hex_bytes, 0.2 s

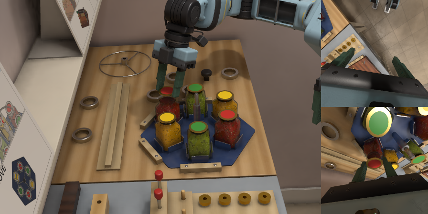R -25 688 1076, -23 94 -25, 74 0 -67, 46. L 303 553 695, 0 100 0, 67 0 -74, 110. Base. Camera 805, -4 57 82, 100 6 0

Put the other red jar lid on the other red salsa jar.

815807874800800800986800800800800800800000800800800
